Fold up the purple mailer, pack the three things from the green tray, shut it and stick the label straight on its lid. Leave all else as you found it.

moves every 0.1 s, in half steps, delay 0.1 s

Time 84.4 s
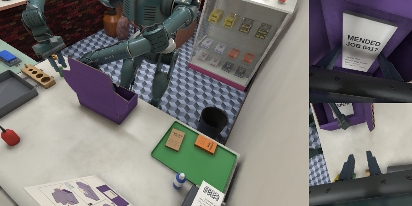C548 R404639414521597488453500412029e374580493 L457665398533593482548501588088e510584407

L567422477501482503505e574446471
L599456462502474505500e607462466
L619480456503466508503e627478468
L630492452503464508500e634486478
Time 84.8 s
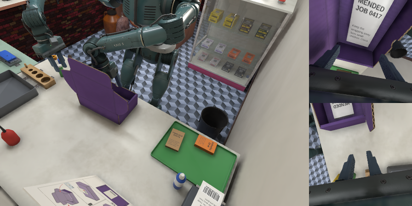C548 R404639414521597488453500412029e374580493 L473651392531594487534501594096e531575400

L630494452503464508503e631492489
L626494452503464508500e628496501
L626494450503462508500e622498511
L625496448500458509500
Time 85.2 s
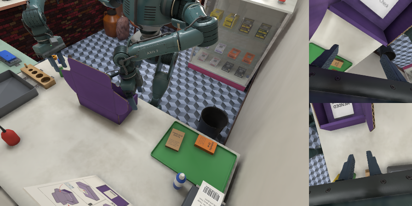C548 R404639414521597488453500412029e374580493 L500650381527596497508501600099e559574400

L623498447500452511500
L623502442497446512500
L621504437496440514500e587510536
L617508436494438513500
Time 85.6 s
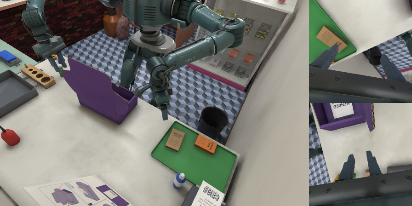C548 R405639414521597488453500412029e374580493 L527649369518598505471501596099e581577406

L613512436492438514500
L612520438491440511500
L610526439491442511500
L608528438490442509500
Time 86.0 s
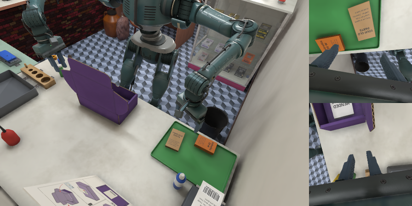C548 R405639414521597488453500412029e374580493 L551653356506600505432500573099e592581413

L602526442490446509500e515512511
L566516463493466506500
L522504485
hold
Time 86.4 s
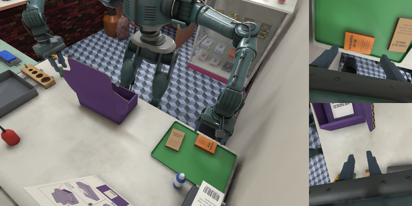C548 R405639414521597488453500412029e374580493 L568657346499600501412499548099e594583414

hold
hold
L500500500
L500520500
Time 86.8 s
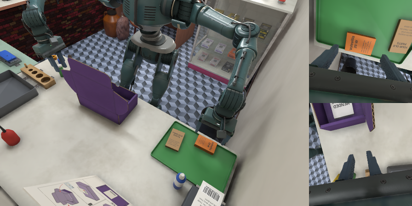C548 R405639414521597488453500412029e374580493 L568657346500600500413500548099e594583414

L499554497
L499576497
L499574497
L500550500498500499500
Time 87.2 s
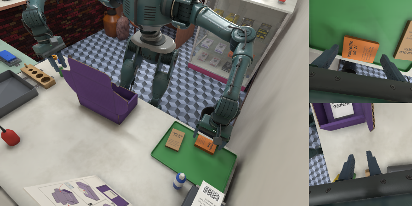C548 R405639414521597488453500412029e374580493 L567671346500600501413500549099e591588412

L500522500
hold
hold
L502500501500500500473
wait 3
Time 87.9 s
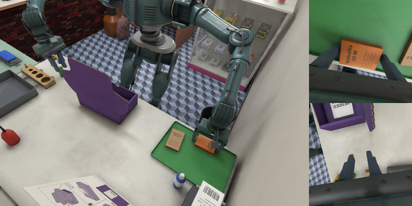C548 R405639414521597488453500412029e374580493 L568673346500600500413500549099e591589411

hold
hold
hold
hold
